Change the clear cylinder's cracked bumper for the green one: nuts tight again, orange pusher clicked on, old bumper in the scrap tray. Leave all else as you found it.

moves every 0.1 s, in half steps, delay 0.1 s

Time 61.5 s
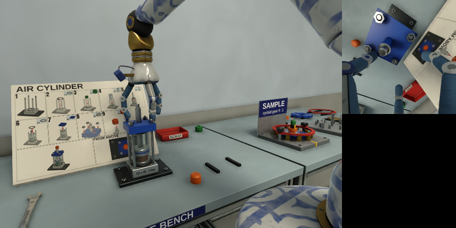C511 R479527393500600500457500591094t500446647i548528647m451528647e539441343

R490500479t500499500
R499500480t500497500
R505498479t500494500
R511500481t500491500
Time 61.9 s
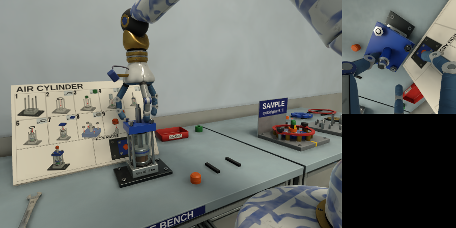C511 R477527390500600500458500591091t500452647i548528647m451528647e538441341

R520500482t500488500
R527500490t500489500
R527498497t500491500
R513498499
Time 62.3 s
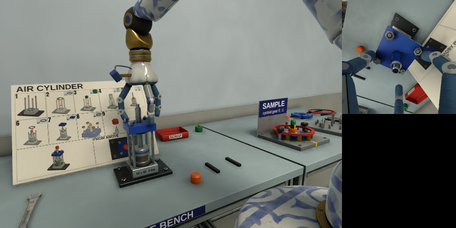C511 R481528387500600500458500591098t500441647i548528647m451528647e540438338

Rt500503500
Rt500505500
hold
R502500504
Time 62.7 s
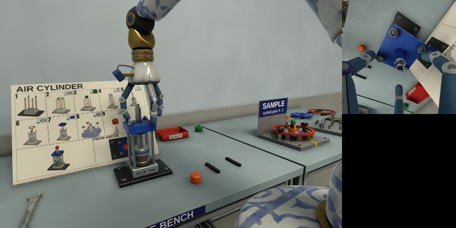C511 R481527387500600500458500591097t500443647i548528647m451528647e541438338

R505500513
R506500519
R502500521
R498500520t500503500
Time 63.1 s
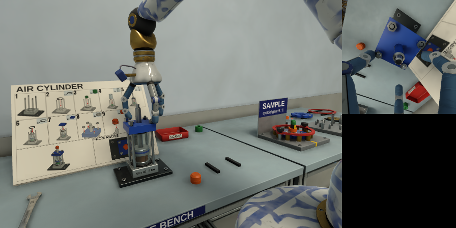C511 R482527389500600500458500591098t500441647i548528647m451528647e541438339

R492500521t500505500
R485500519t500506500
R476500510t500507500
R473500496t500505500
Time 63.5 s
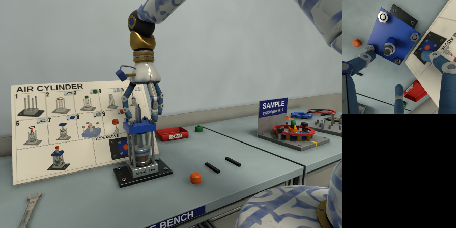C511 R481527393500600500458500591096t500444646i548528647m451528647e540440342

R477498484
R489498480t500499500
R498500479t500497500
R503500478t500494500
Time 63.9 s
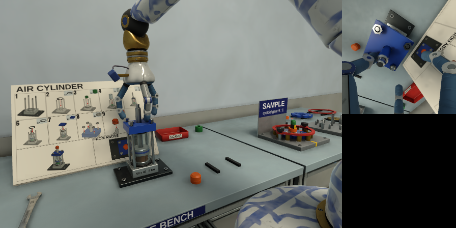C511 R477527391500600500458500591091t500451646i548528647m451528647e538441342

R510500478t500490501
R519500487t500488501
R524500497t500490500
R524500504t500493499
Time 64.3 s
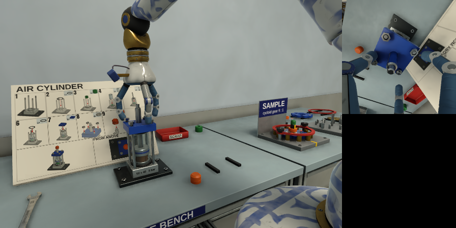C511 R479527387500600500458500591097t500442647i548528647m451528647e539439339

R518500510t500498499
R511498515t500502500
R505500518t500505500
R499500519e501510516
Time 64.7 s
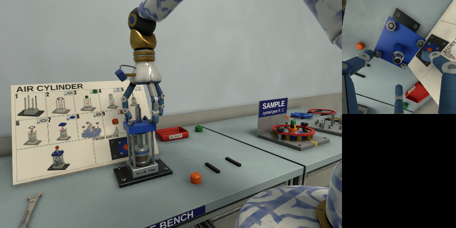C511 R482527389500600500458500591099t500439646i548528647m451528647e541438339

R492500519t500506500
R485500519t500508501
R474500509
R473500496t500506500
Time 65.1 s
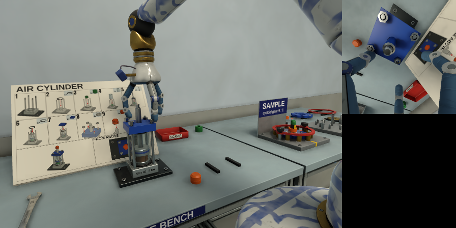C511 R481527393500600500458500591096t500443647i548528647m451528647e540441342

R477500484
R490500479t500499500
R498500479t500497500
R505498479t500493500
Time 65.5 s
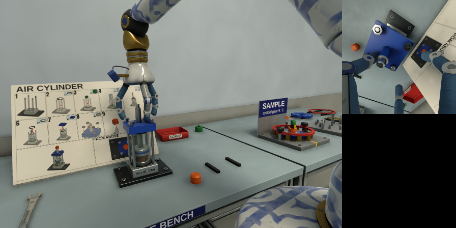C511 R477527390500600500458500591091t500451646i548528647m451528647e538441342

R511498481t500490500
R519500487t500488500
R525500496t500489500
R524498504
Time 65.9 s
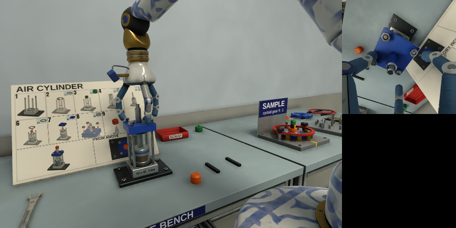C511 R479527387500600500458500591097t500442647i548528647m451528647e540439340

R518500510
R510500514t500503500
R505500518t500505500
R499500519
